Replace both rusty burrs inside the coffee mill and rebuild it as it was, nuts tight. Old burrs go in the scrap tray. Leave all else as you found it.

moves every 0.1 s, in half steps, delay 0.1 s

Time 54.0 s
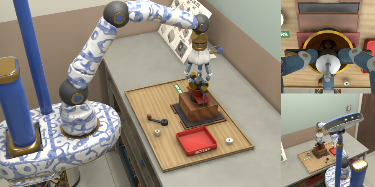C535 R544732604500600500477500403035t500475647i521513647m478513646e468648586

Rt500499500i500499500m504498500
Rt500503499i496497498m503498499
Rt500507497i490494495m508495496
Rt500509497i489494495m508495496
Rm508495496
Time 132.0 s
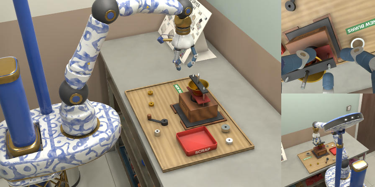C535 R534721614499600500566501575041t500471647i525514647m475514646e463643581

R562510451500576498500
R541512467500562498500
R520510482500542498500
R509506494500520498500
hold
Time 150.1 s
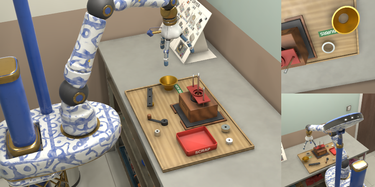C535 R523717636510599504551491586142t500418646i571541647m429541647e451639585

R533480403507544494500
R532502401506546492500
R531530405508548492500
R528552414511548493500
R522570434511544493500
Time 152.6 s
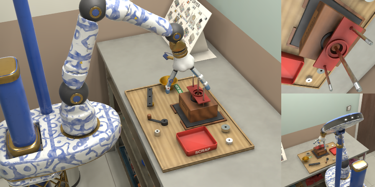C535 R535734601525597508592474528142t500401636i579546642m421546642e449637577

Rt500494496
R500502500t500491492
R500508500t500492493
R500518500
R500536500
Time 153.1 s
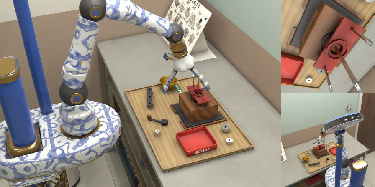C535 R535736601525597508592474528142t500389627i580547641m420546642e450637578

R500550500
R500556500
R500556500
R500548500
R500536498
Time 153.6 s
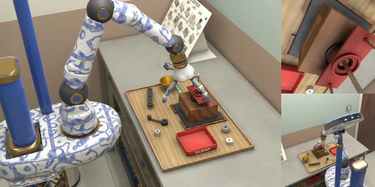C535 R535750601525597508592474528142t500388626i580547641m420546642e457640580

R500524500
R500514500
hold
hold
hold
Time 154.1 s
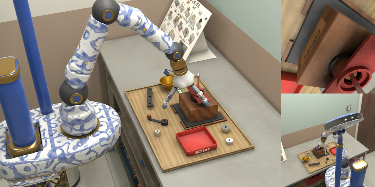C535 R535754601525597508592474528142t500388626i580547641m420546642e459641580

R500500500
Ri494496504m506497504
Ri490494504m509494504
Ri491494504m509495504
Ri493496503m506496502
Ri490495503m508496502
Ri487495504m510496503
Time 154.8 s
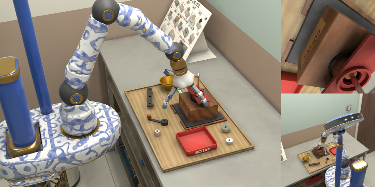C535 R535754601525597508592474528142t500388626i572540645m427540645e459641580

Rm509497503
Ri489496503m509499503
Ri490497503
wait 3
R500496500
R500490500
R500482500
R500472500
R500464500
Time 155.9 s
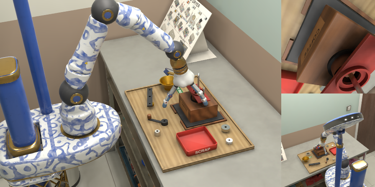C535 R535752601525597508592474528142t500388626i572540645m427540645e458641580

R500458500
R500456500
R500456500
R500456500
R498458500
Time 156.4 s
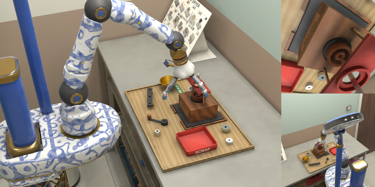C535 R535741601525597508592474528142t500388626i572540645m427540645e452638578

R498458500
R500458500
R500458500
R500460500
R500464500
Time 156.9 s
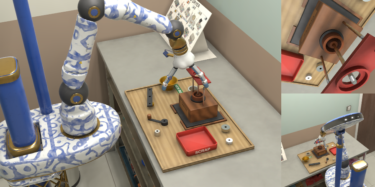C535 R535729601525597508592474528142t500388626i572539645m427540645e447636577

R502472500
R500484500
R500492500
hold
hold
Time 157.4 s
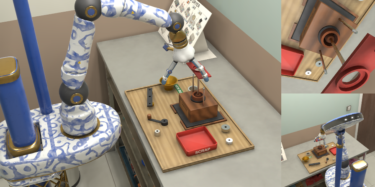C535 R535724601525597508592474528142t500388626i572539645m427540645e446636576

hold
R494492510
R486486526500502500500
R474484550501502498500
R462486570501502498500
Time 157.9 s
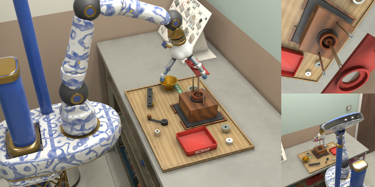C535 R532722607526596508592473527142t500388626i572539645m427540645e444635577

R453496584501504498500
R451510591
R451524591502502500500
R452534589
R455544584502502500500
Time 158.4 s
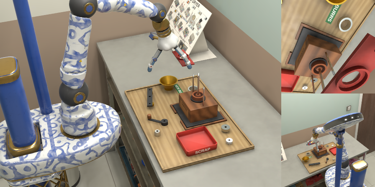C535 R519726631527596508593472524142t500388626i572539645m427540645e441635582

R458556579
R462568570502502500500
R466576560501502498500
R472586551
R479592538
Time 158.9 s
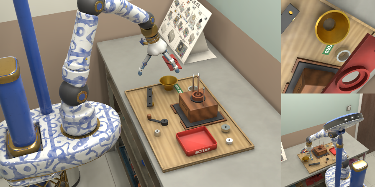C535 R509746649529596507593471522142t500388626i572539645m427540645e447640595

R486594526502502500500
R491588515
R496570507
R499550502
R498530499
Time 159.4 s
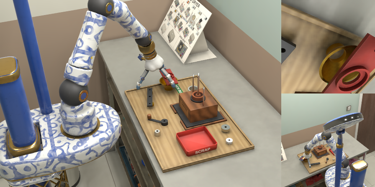C535 R507767654529596508593470521142t500388626i572539645m427540645e453648607

R500514498
hold
R500500500
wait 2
Ri506504497m494504497
Ri515509491m486508491
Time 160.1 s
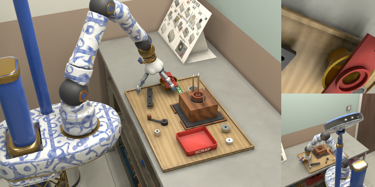C535 R507769654529595508593470521142t500388626i572539645m426541644e453649608

Ri518511489m483510489
Ri512508492m489507493
Ri500501500m500501501
Ri494498505m507497505
Ri493497505
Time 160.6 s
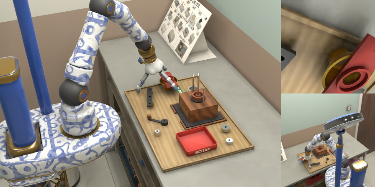C535 R507769654529595508593470521142t500388626i585548638m415549638e453649608

Ri495498504m505498504
hold
hold
R500492500
R500480500
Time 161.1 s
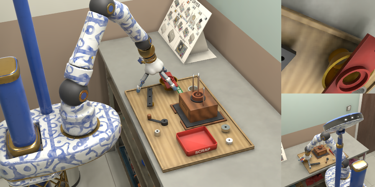C535 R507768654529595508593470521142t500388626i580546641m419547642e453648608

R501462498500498500500
R503444495500494500500
R507426488500488500500
R513414478500482500500
R524412463499476502500
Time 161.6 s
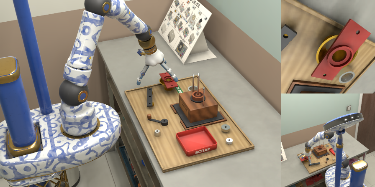C535 R508752651528595511591470529142t500388626i580546641m419547642e450641596

R535418450499474502500
R544430437500472500500
R549442426500472500500
R553456418500474500500
R557468415500472500500
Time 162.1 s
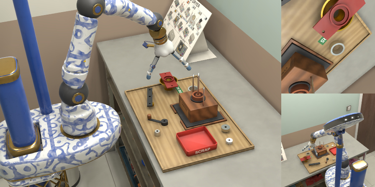C535 R520734633524596517580471552142t500388626i580546641m419547642e447636581

R558482411501472498500
R558492411501472498500
R558506411500470498500
R558520413501468496500
R550536423503466495500
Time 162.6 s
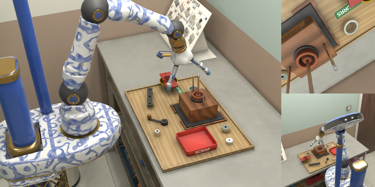C535 R536733609519595525562469572142t500388626i580546641m419547642e454638572

R539546436503466495500
R526542458501474496500
R513530478501482496500
R504516493
hold
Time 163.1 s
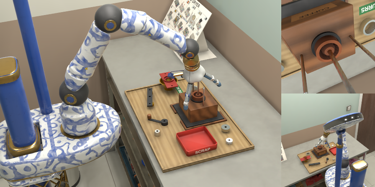C535 R542743599516594531545465582142t500388626i580546641m419547642e464643566

hold
hold
Ri489494505m508496504
Ri487493506m510494505
Ri480489508m517490508
Ri483490506m515491506
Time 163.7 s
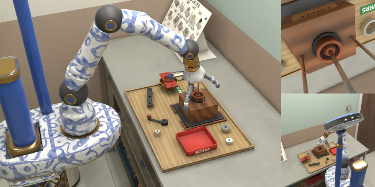C535 R542743600517594530545465582142t500388626i568539647m429541647e463643566

Ri486492503m513492504
Ri490494501m509495502
Ri492496500m507496501
Ri493496499m507496500
Ri493496499m506496500
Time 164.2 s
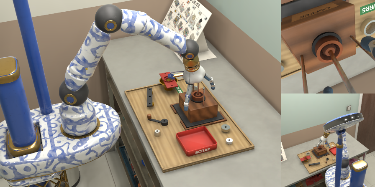C535 R542743600517594530545465582140t500388626i551529650m445532651e463643566

Ri493496499m506497499
Ri493496498m506497499
Ri494496498m506497499
hold
R500508500500498500500i497498499m504498499
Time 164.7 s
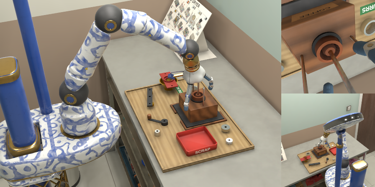C535 R542743600517594530545465582126t500388626i541523648m454527650e463643566

R500518498i498499499m504498499
R500528498500498500500m503498498
R500536498m503498498
R500536500m503498498
R500532500m503498499
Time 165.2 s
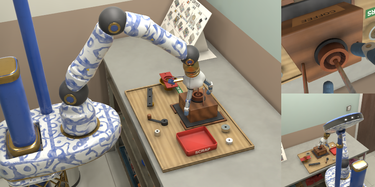C535 R542750599516594531544465583120t500388626i539522647m459524647e467645565

R500522498
R500512498
R500506500
hold
hold
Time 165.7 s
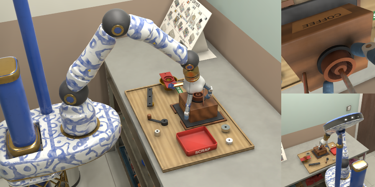C535 R542754599516594531544465583119t500388626i539522647m461523647e469646565

hold
Ri492495501m509495501
hold
Ri492495501m509495500
Ri491495500m509494499
Ri490495499m510494499
hold
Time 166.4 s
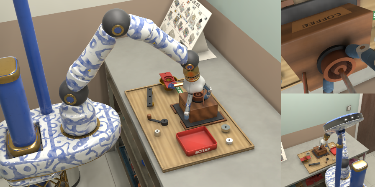C535 R542754599516594531544465583108t500388626i532518648m468518648e469646565

Ri491497499
Rm509497498
hold
hold
R500500498
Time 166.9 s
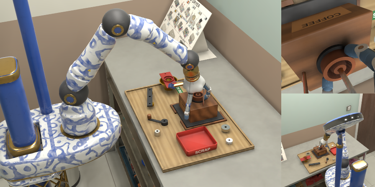C535 R542754599516594531544465583107t500388626i532517649m469517648e469646565

R500496498
R500488500
R500478500
R498466500
R500456500500498500500
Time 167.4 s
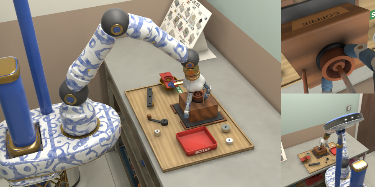C535 R542751599516594530544466583106t500388626i532516649m469515648e467645565

R500450500
R500448500
R498450500
R500450500
R500452500
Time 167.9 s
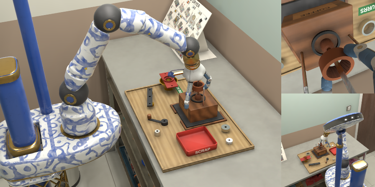C535 R542737599516594530543466583106t500388626i532516649m469515648e461641566

R500450500
R500450500
R500450500
R500452500
R500458500
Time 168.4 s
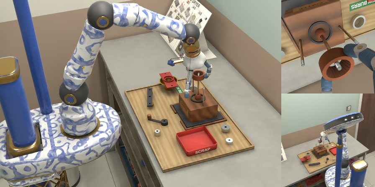C535 R542724599516594530543466583106t500388626i532516649m469515648e456639566

R500468500
R500478500
R500490500
hold
hold
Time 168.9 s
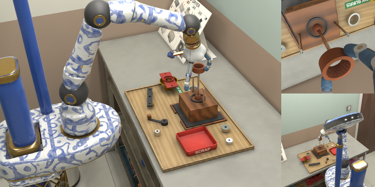C535 R542718599516594530543466583106t500388626i532516649m469515648e455638567

R501492496498496500500
R500488485498488499500
R499500465496478499500
R498516445492470500500
R500536428492468500500
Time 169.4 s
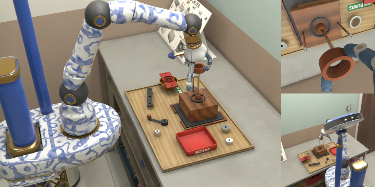C535 R542718594512595529533468589106t500388626i532516649m469515648e457639565

R500552418494470500500
R498562412494472500500
R497564414494476500500
R497566416494476501500
R498566418496476501500
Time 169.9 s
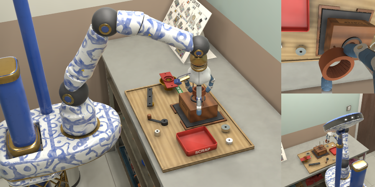C535 R541733571504596526507474596106t500388626i532516649m469515648e464644556

R498568418496476499500
R496568420496474499500
R498568426494470501500
R498566436494470501500
R499552457496476501500
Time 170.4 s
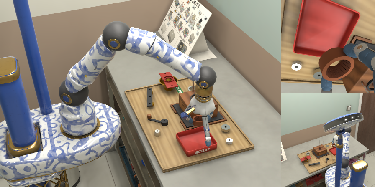C535 R540753550497597523482477596106t500388626i532516649m469515648e473653545

R498532476498482500500
R499514490498490500500
hold
hold
hold
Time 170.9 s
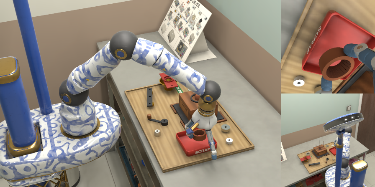C535 R540759545493598521471478593106t500388626i532516649m469515648e476656543

hold
R500510500500498500500
R500522502
R500536502500498500500
R500544502500496500500
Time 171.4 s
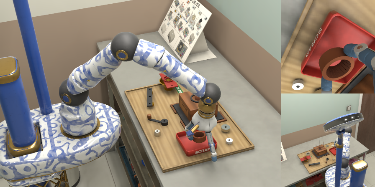C535 R540764545493598520470478593106t500388626i532516649m469515648e478658542

R500540502
R500530500
R498520500
R500510500
hold
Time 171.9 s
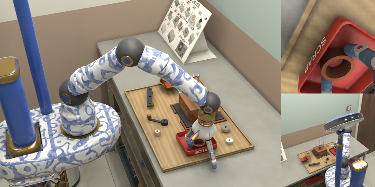C535 R540772545493598520468478592106t500388626i532516649m469515648e481662541

hold
Ri508504500m491505500
Ri510506500m490506500
Ri511506500m489506500
R498500500i506505499m493505499
Ri500502498m499502499
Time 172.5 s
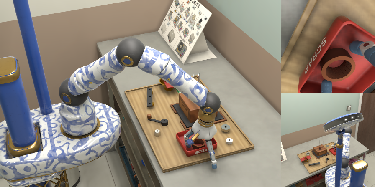C535 R540772545493598520468478592121t500388626i542522649m459521648e481662541

R500500500i497501498m502501499
hold
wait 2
R500492500
R500480500
R500462500500502500500
